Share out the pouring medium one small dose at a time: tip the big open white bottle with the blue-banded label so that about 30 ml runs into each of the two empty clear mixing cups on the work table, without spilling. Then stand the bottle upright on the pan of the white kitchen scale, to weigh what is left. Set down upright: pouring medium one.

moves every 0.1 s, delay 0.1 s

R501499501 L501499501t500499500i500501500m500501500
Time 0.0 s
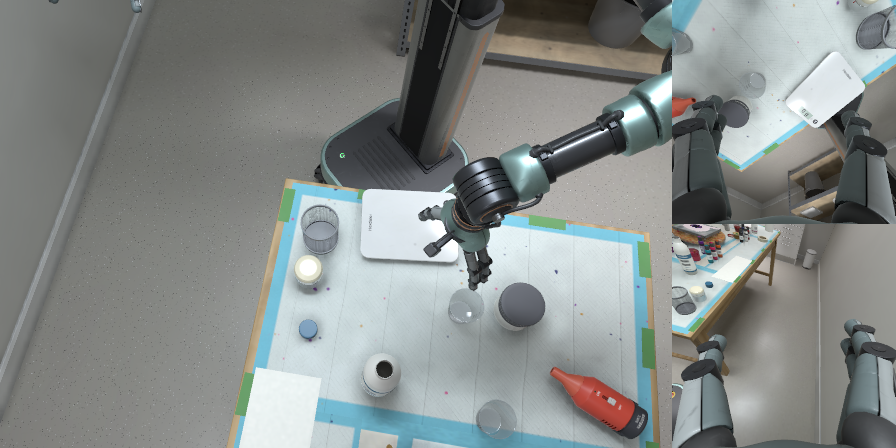C569 R380705450492546411403476496126t500425646i512574647m488574647e453691541 L544729332500600500443500582126t500575645i512426647m488426647e611641362

L499501499498499501500t500495500i500505500m500505500
L494504496496497503500i500505500m500505500
L491506494494496505500t500495500i500505500m500505500
L490507493492494506500t500496500i500504500m500504500
L491507493489492507500t500496500i500504500m500504500
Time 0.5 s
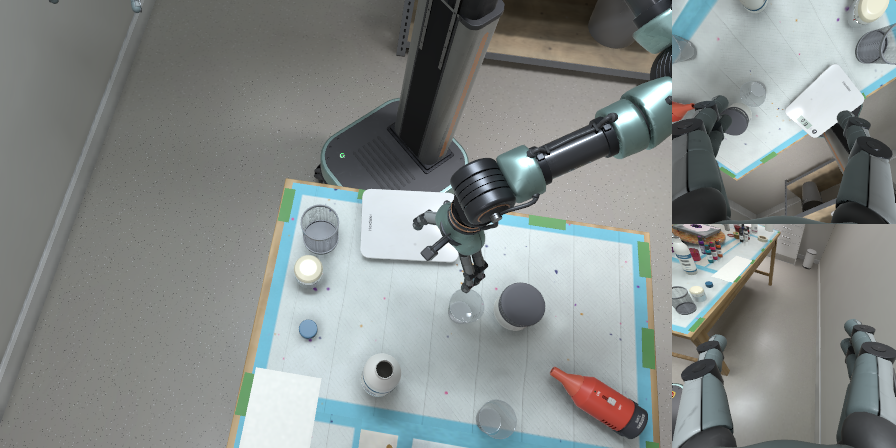C569 R380705450492546411403476496126t500425646i512574647m488574647e453691541 L540732329494600492438502578118t500568646i512433647m488433647e612649365

L492508494487491509500
L492507495486491510500t500498501i500502501m500502501
L492506496486491511500t500491502i500507501m500507501
L492506495486490511500t500499500i500502500m500502500
L493507494486490511500t500494501i500505501m500505501
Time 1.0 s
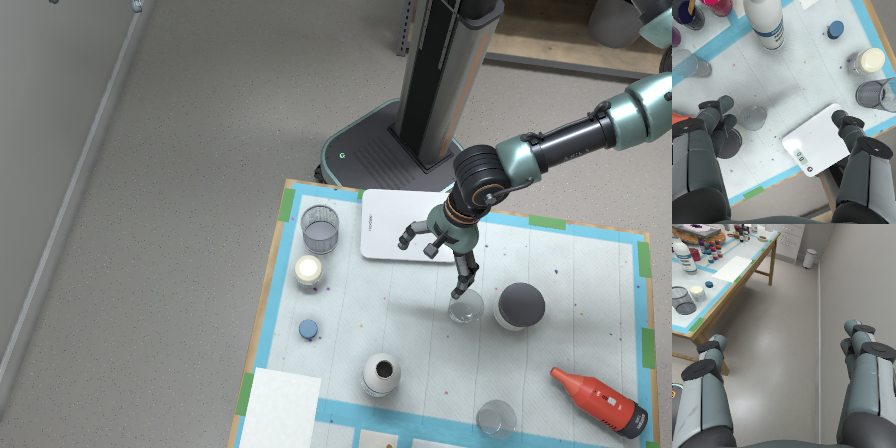C569 R380705450492546411403476496126t500425646i512574647m488574647e453691541 L535736325481593468425507566105t500561647i512439648m488439648e615648367

L493507494486490510500t500504498i500496499m500496499
L493507494486490510500
L492507494485490510500i500496499m500496499
L493508493485490510500
L493509492485490510500
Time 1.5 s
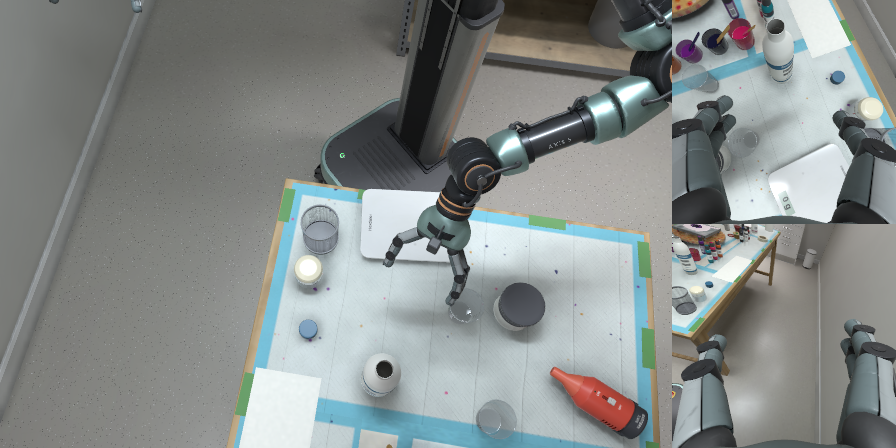C569 R380705450492546411403476496126t500425646i512574647m488574647e453691541 L531740321473577443413506550112t500565645i512436647m488436647e617670382

L492510490485490510500
L492510489487491509500
L492510488488492509500
L492511486491494507500
L492513484494496504500
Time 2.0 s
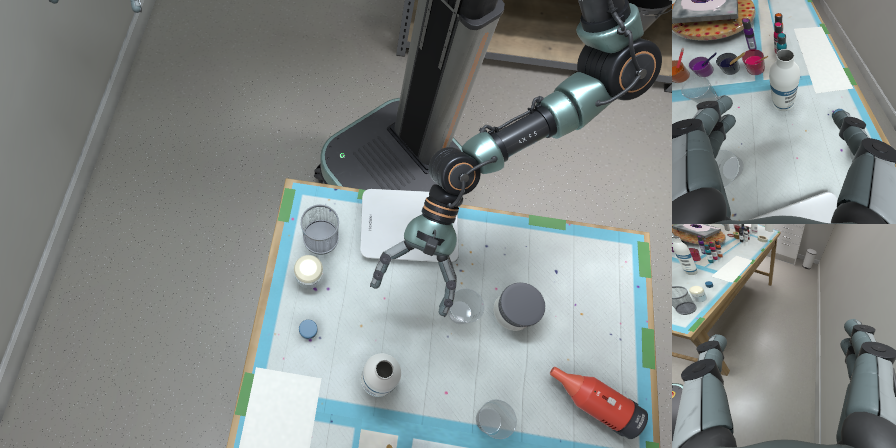C569 R380705450492546411403476496126t500425646i512574647m488574647e453691541 L526745315472560425406501535112t500565645i512436647m488436647e610687396

L495509487
L498504494
L501500499499500500500
hold
hold
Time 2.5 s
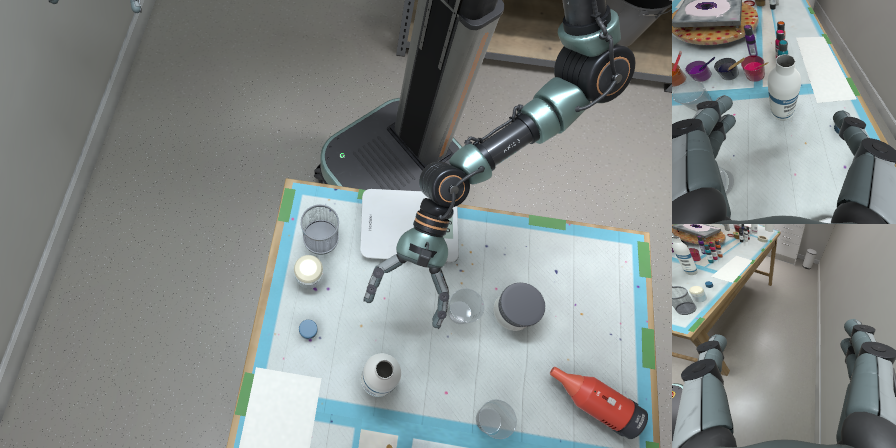C569 R380705450492546411403476496126t500425646i512574647m488574647e453691541 L524748310473556422406500533112t500565645i512436647m488436647e603693399

hold
hold
hold
L501498501
hold
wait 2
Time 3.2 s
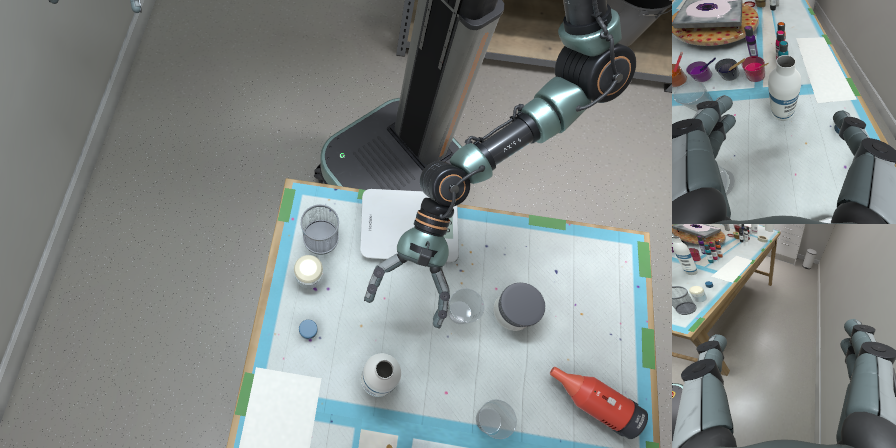C569 R380705450492546411403476496126t500425646i512574647m488574647e453691541 L524748310473556422406500533112t500565645i512436647m488436647e604693399

R501502501 L501502501
R500509501e500509499 L501508501e499510500
R501515501e499517499 L501515501e500517499
R501517501e499520500 L500517501e500520499
R500510501e499512500 L500510500e500513499
